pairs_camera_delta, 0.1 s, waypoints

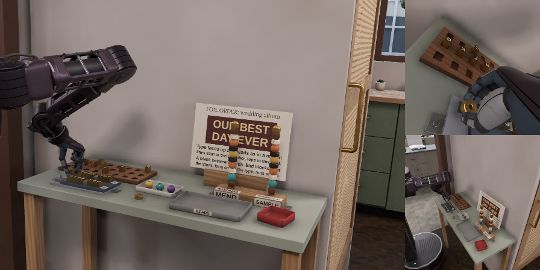R -405 105 1445, -6 98 21, 63 -13 76, 16, tips 10 26 104, 20 53 105, 5 55 105, -9 36 47, -18 35 43. Base. Camera 462, 5 -98 -21

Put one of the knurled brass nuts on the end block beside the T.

position x=+2 y=+1 z=-1 rotation rx=-2.4 ry=+41.7 rz=+8.2 grip=-15 thumb thumb_x=+6 thumb_y=+18 thumb_z=-6 index index_x=-2 index_y=-8 index_z=-2 middle middle_x=+0 middle_y=-11 middle_z=-4 ring ring_x=+0 ring_y=-1 ring_z=+0 little little_x=+1 little_y=-1 little_z=+1 | base forward=+0 left=+1 turn_left=+0.0
